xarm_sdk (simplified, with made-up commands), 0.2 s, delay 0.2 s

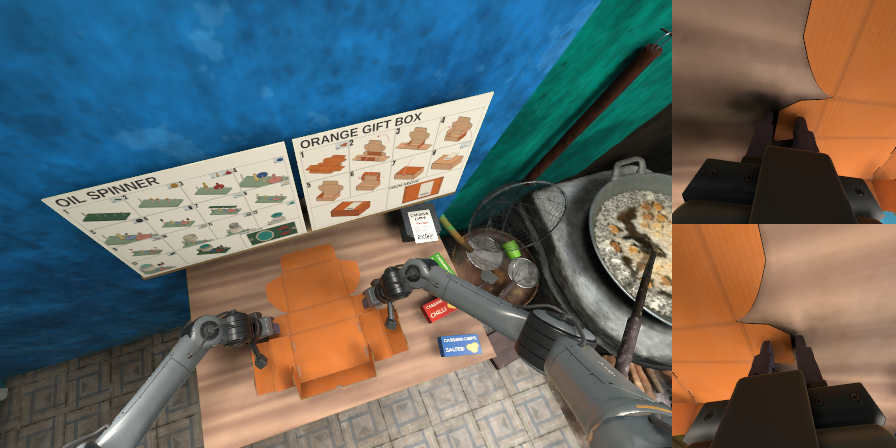R 352 -156 867, -1 22 -98, 6 -97 -22, 31. L 334 169 868, 2 -22 -97, 6 -97 22, 30. Base. Head -12 66. Camera 218 -12 1842, 40 -9 -91, -21 -98 0
right.set_servo_cartesian([352.0, -155.9, 867.3, -167.2, 0.0, 3.3])
right.set_gripper_position(276)
left.set_servo_cartesian([333.8, 168.8, 868.0, 167.2, -0.3, 3.4])
left.set_gripper_position(267)
base.move(0.0, 0.0, 0.0)
head.move(-12.0, 65.9)

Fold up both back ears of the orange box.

right.set_servo_cartesian([351.5, -136.5, 891.6, -165.9, 0.0, 3.3])
left.set_servo_cartesian([335.9, 149.5, 892.2, 165.9, -0.1, 3.3])
